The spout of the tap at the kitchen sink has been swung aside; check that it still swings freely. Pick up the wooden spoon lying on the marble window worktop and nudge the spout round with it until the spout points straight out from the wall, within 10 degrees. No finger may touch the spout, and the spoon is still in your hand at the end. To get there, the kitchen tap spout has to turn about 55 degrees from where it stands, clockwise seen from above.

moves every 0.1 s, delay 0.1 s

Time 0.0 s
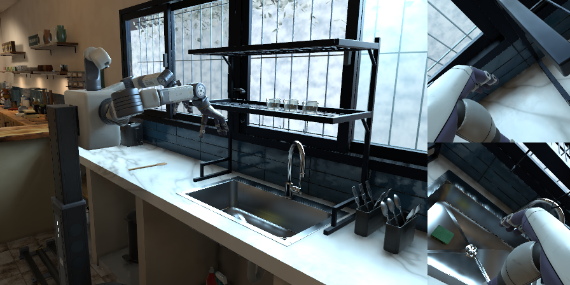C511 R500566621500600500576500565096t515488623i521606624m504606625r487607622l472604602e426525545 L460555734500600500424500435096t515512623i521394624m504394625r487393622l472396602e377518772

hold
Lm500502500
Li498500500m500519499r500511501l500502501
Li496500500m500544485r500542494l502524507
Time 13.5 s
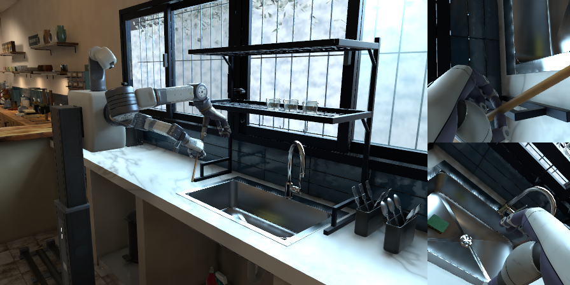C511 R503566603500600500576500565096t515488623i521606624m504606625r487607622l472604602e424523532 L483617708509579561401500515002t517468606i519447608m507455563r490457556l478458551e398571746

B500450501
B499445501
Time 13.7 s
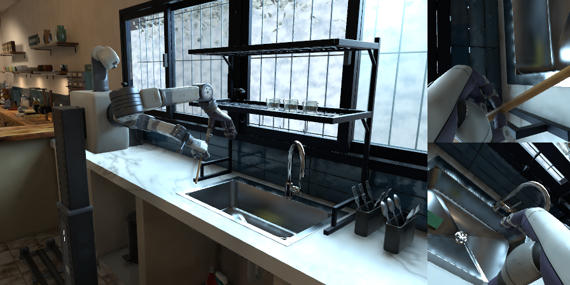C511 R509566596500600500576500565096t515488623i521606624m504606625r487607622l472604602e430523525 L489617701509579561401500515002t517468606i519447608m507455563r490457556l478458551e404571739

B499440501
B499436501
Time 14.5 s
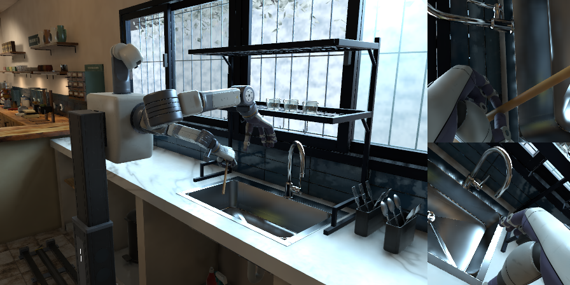C511 R545566555500600500576500565096t515488623i521606624m504606625r487607622l472604602e465523484 L524617660508579561401500514002t517468606i519447608m507455563r490457556l478458551e438571698

B499422501
B498422501
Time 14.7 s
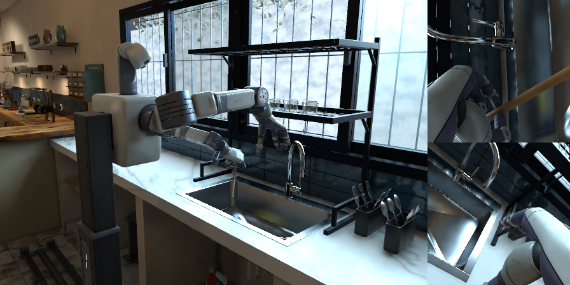C511 R555566542500600500576500565096t515488623i521606624m504606625r487607622l472604602e475523472 L534617648508579561401500514002t517468606i519447608m507455563r490457556l478458551e448571686

B498422502
B499422501
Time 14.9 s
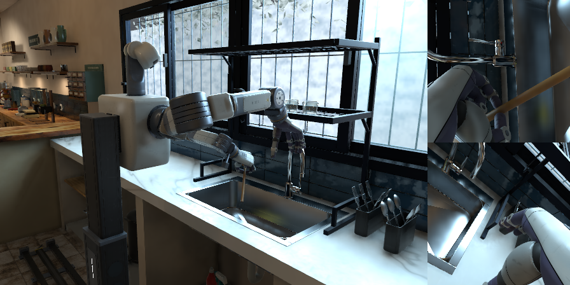C511 R565566530500600500576500566096t515488623i521606624m504606625r487607622l472604602e486523460 L544617635508579561401500514002t517468606i519447608m507455563r490457556l478458551e458571674

B499422501
B498425501
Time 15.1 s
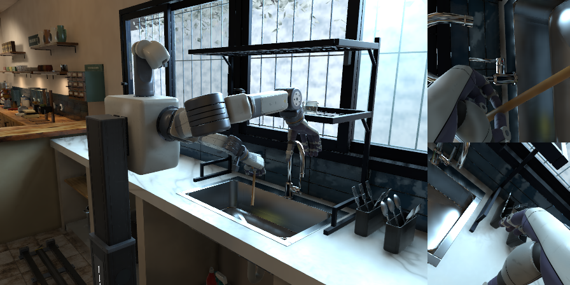C511 R576566518500600500575500566096t515488623i521606624m504606625r487607622l472604602e497523448 L554617623508579561401500513002t517468606i519447608m507455563r490457556l478458551e468571661

B498425502
B499429501
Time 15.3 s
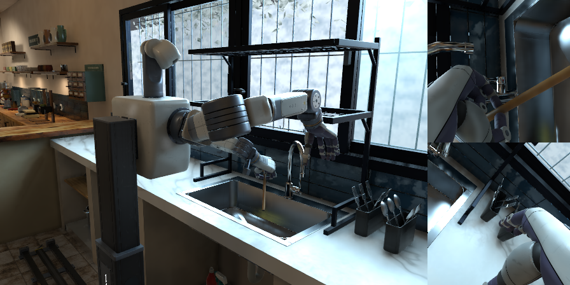C511 R588566504500600500575500566096t515488623i521606624m504606625r487607622l472604602e512523430 L567617609508579561401500513002t517468606i519447608m507455563r490457556l478458551e483571643

B498432501
B498433501
